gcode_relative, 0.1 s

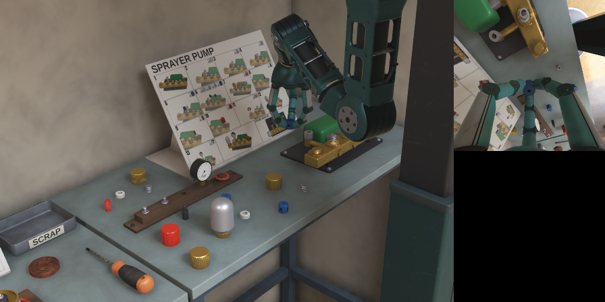R 349 -96 138, 0 1 -100, -59 81 1, 17, tips 0 -17 152, 14 8 152, -15 9 152. Base. Camera -550 897 707, 68 -59 -44, -67 -74 -3

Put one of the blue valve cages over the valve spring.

G91 G1 X-7.8 Y-21.3 Z-0.5 A0.1 B0.0 C-3.8 S1.7
